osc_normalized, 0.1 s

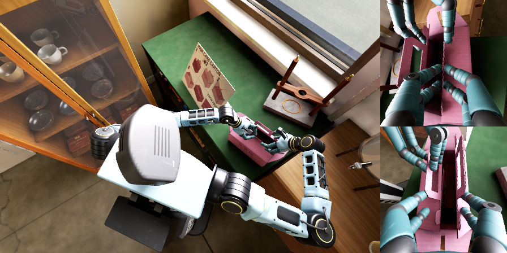R 414 -367 164, 22 53 -82, 93 -38 0, 58, tips 19 -38 131, 19 36 131, -19 41 131, -19 -37 131. L 425 -272 164, 11 -65 -75, -84 35 -42, 0, tips 19 7 131, 19 -8 131, -19 -9 131, -19 6 130. Base. Camera -10 -177 1065, 37 22 -90, 36 -93 -8

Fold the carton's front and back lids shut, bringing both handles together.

[-0.001, 0.001, -0.003, 0.000, 0.000, -0.007, 0.01, 0.000, 0.000, 0.000, 0.000, -0.010, 0.000, 0.000, 0.000, 0.000, 0.000, 0.011, 0.000, 0.010, 0.009, 0.015, 0.018, 0.046, -0.009, 0.94, 0.000, 0.000, 0.000, 0.000, 0.000, 0.000, 0.000, 0.000, 0.000, 0.000, 0.000, 0.000, 0.000, 0.000, 0.000]
